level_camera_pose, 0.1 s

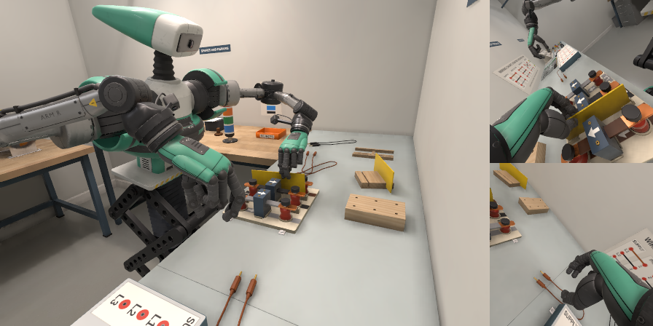R -67 227 380, -1 100 0, 99 1 -15, 32, tips 15 23 124, 24 70 125, 6 70 125, -10 40 66, -22 39 60. L 110 330 743, -8 98 -20, 49 22 84, 0, tips 15 -41 123, 23 -52 125, 6 -52 125, -10 -43 56, -22 -41 51. Base. Camera 1216, -2 36 93, 100 6 0
R483557345499600500599501485032t500500500i500500500m500500500r500500500l500500500 L527582436492598480549522584000t500500500i500500500m500500500r500500500l500500500 B500500500

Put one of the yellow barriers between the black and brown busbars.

Ri500499500m500501500r500500499 L528584435489598481549522584000t509453465i493528483m497527481
